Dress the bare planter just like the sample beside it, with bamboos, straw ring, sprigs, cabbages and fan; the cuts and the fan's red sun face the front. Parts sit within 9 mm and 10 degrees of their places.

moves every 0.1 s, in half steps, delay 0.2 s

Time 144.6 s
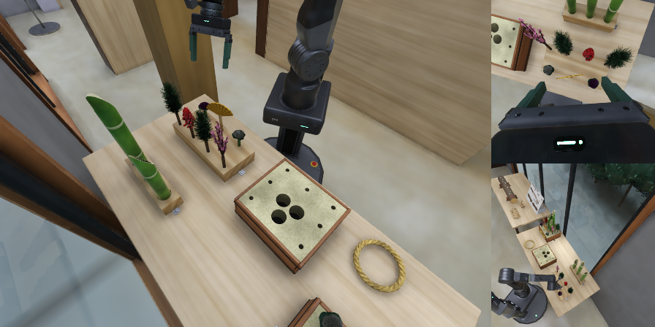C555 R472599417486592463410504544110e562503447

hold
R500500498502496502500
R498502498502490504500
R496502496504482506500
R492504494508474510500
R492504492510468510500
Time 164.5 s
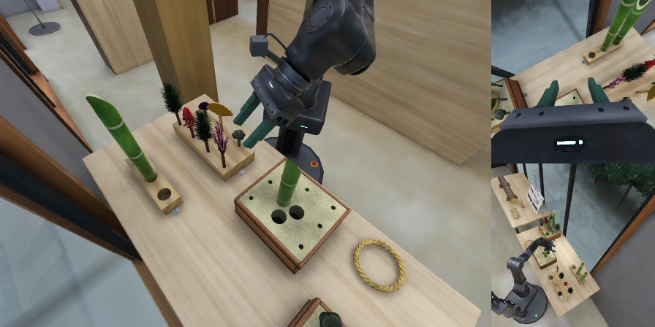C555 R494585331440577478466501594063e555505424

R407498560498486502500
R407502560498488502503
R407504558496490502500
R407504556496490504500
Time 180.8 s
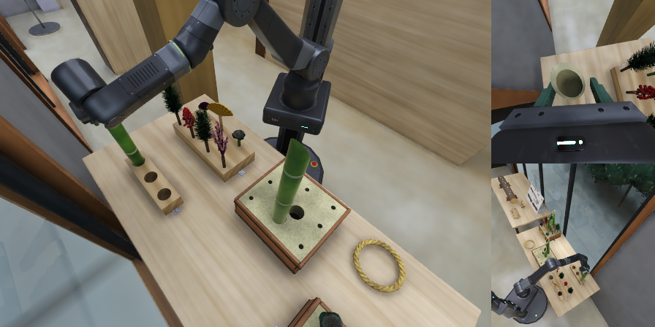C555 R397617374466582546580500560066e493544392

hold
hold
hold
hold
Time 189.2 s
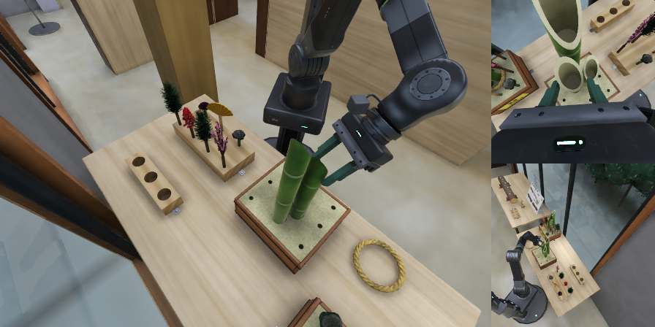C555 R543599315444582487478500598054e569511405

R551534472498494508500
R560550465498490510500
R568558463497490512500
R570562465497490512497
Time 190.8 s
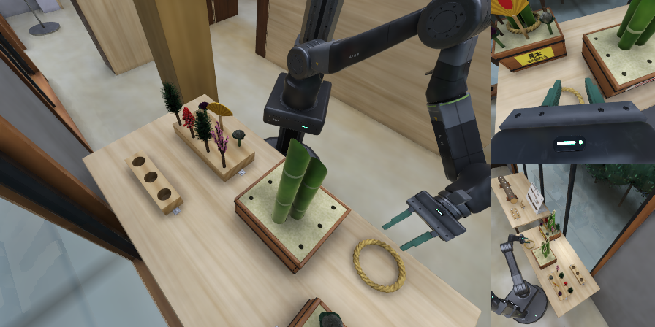C555 R598646289428559464455498589046e611554371

R569570471491488512500
R567570475491488512500
R561566479490488510500
R553562481492488508500
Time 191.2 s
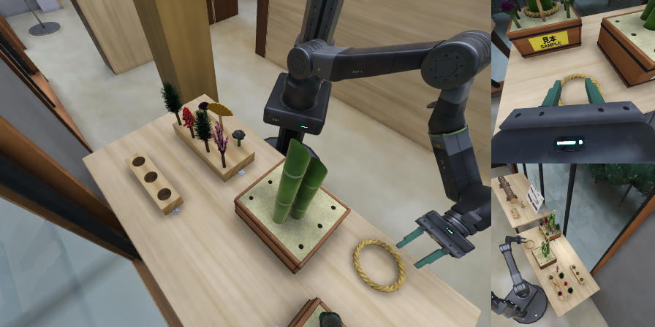C555 R613661282426550456448499586046e622574366

R537548488494490506500
R520530491494492504500
R508514496
hold
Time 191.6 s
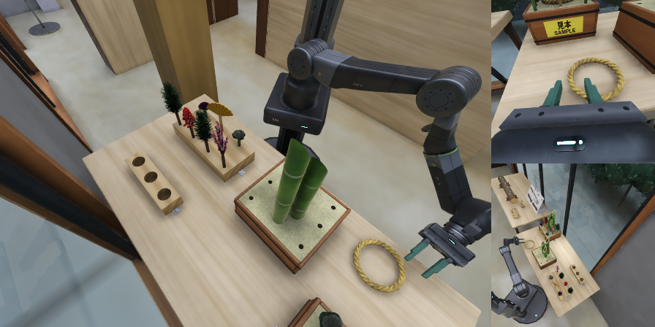C555 R623673278426543448442499582043e627589365

R500498502500500500500
hold
R498498502
R488504497
R477508489
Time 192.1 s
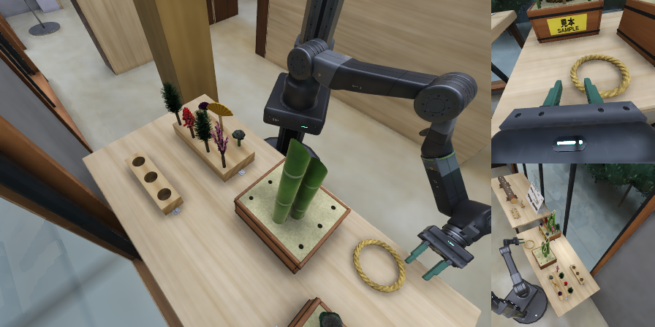C555 R624674277427542447441500581043e627590365

R467514482
R461516476
R459520474
R461518476
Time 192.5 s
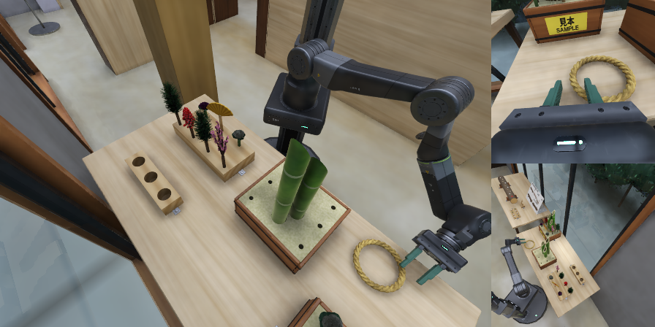C555 R618678274427542447441500581043e624592362

R469514481
R479510487
R490504494
hold
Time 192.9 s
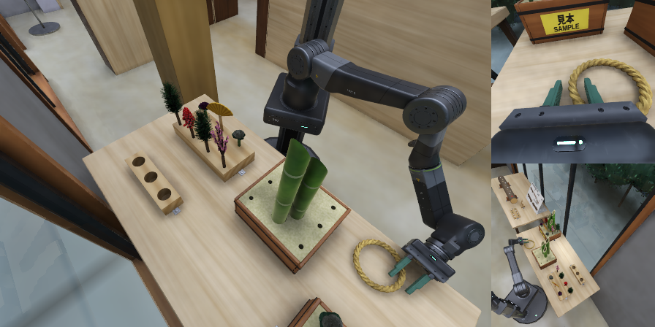C555 R611681269427542447441500581043e620596358

R498496502
R498498502500500500466
hold
hold
hold
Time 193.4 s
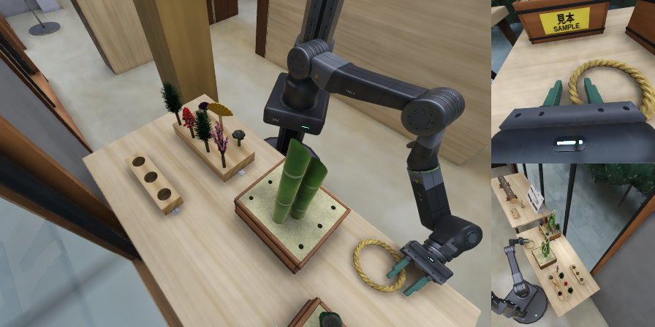C555 R611682269427542447441500581042e620596358

hold
hold
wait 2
R500478502
R498454502
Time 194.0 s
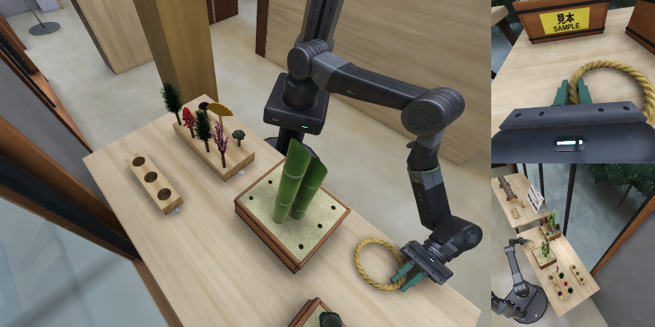C555 R611682269427542447441500581018e620596358

R490426504500502500500
R478410507500504500500
R466398510500508500500
R457396514500510500500
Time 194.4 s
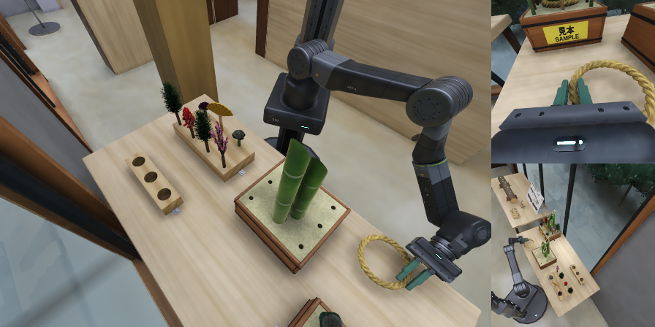C555 R609668269426542448442500582018e618584360

R451398518500512500500
R449398524500514500500
R449400526500514500500
R449400528500514500500
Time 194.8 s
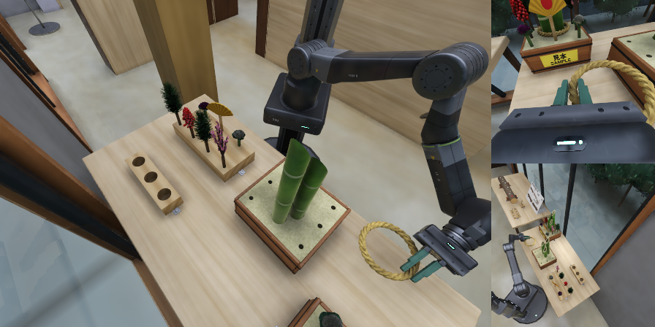C555 R599647272422543454449500586018e612566363

R449400530500514500500
R451398532500512502500
R454398534500512502500
R454398534500512502500
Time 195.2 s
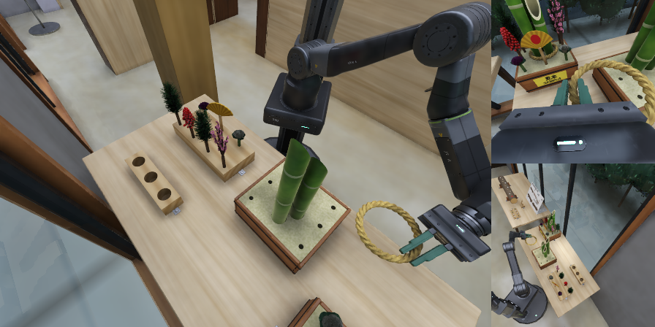C555 R589626278418543461457500590018e604550369

R456400534500512502500
R454400534500510500500
R452400534500510500500
R448402535500510500500
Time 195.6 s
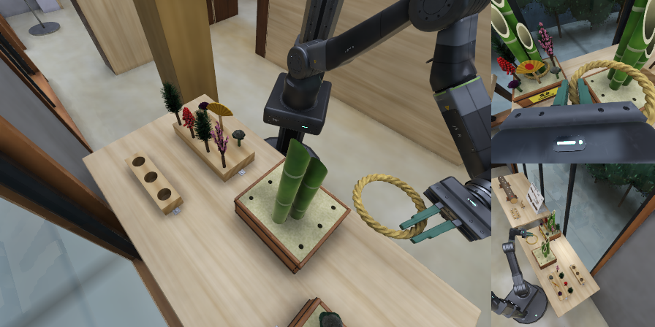C555 R579604285415542468464500593018e597537377

R445406531500510502500
R441406531500510502500
R435408529500512500500
R429412527500512500500
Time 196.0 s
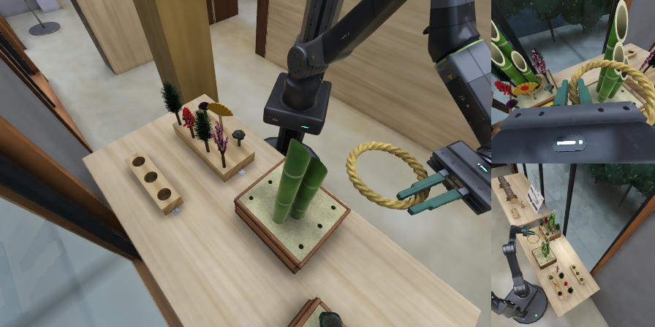C555 R568584291413542474471499596018e588526386

R423420526500510500500
R419426524498510500500
R411432522498510500500
R407442518500510500500
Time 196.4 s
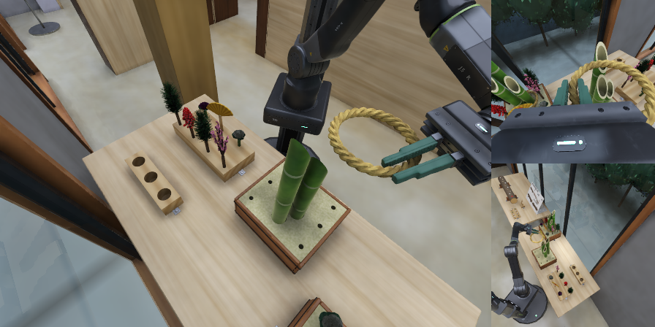C555 R552567296412542481479500598018e579520392

R413460516500510500500
R424480512500508502500
R450500508500506502500
R476514505
